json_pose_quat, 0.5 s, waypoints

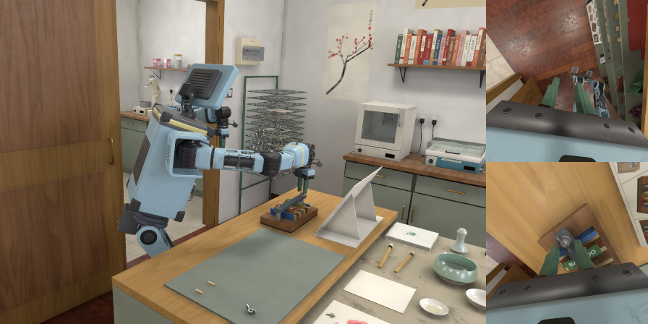R 629 -171 123, 0 0 -100, 21 -98 0, 30. L 342 307 240, 0 0 -100, 1 -100 0, 30. Base. Camera -266 -1772 742, 32 91 -26, 94 -33 4
{"right": {"position": [0.629, -0.171, 0.123], "rotation": [0.001, -0.994, -0.107, 0.001], "gripper": 0.030}, "left": {"position": [0.342, 0.307, 0.240], "rotation": [0.001, -1.000, -0.004, 0.001], "gripper": 0.030}, "base": [0.000, 0.000, 0.000]}

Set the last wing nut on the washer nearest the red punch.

{"right": {"position": [0.511, -0.327, 0.139], "rotation": [0.001, -0.999, 0.046, 0.002], "gripper": 0.033}}
